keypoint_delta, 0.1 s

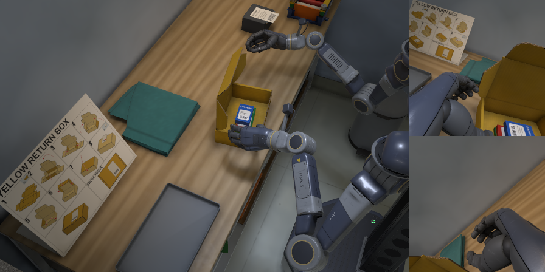R 171 1023 1212, -85 17 -50, -51 0 86, 23, tips 15 28 124, 21 66 125, 4 66 125, -12 67 122, -28 69 109. L 126 1049 840, -14 62 77, 99 6 13, 73, tips 15 -2 124, 21 -91 125, 4 -91 126, -12 -92 122, -27 -91 109. Base. Camera 2008, -1 79 61, 100 1 0

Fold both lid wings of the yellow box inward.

R500499499t500501500i500500500m500500500r500500500l500500500 L495507481482471525476471505t500500500i500500500m500500500r500500500l500498500 B500500500
